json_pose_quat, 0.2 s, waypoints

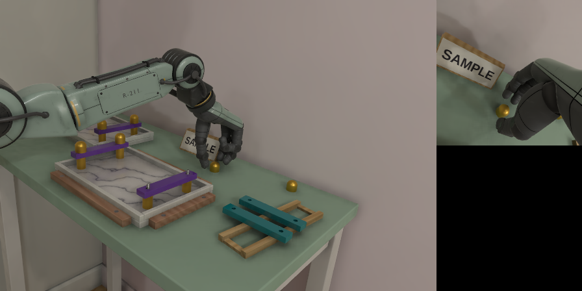R 770 -82 896, 4 2 -100, 99 -10 4, 38, tips 19 28 149, 31 85 150, 8 85 150, -13 48 80. Camera 153 -648 1228, 70 63 -33, 69 -72 9
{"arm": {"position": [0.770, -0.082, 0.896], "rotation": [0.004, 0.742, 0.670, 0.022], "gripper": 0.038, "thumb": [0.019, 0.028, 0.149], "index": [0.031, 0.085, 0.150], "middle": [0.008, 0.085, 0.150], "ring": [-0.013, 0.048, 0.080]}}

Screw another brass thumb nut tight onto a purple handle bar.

{"arm": {"position": [0.770, -0.082, 0.883], "gripper": 0.019, "thumb": [0.019, 0.039, 0.149], "index": [0.031, 0.074, 0.150], "middle": [0.008, 0.074, 0.150]}}
